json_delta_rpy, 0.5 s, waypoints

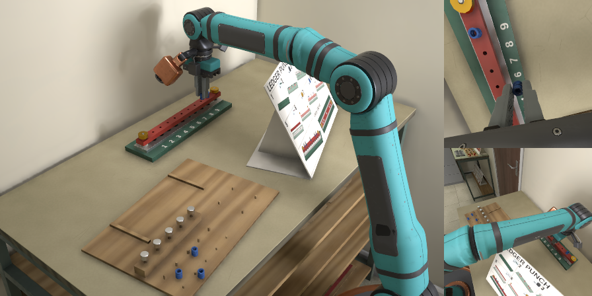R 825 -91 120, -1 1 -100, -100 -4 0, 14. Base. Camera -143 1001 878, 53 -65 -55, -78 -63 0

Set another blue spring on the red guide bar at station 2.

{"arm": {"position": {"x": 48.8, "y": -50.5, "z": -36.0}, "rotation": {"roll": -0.3, "pitch": -0.2, "yaw": 1.0}, "grip": 0.00}, "base": {"forward": 0.0, "left": -0.1, "turn_left": 0.0}}
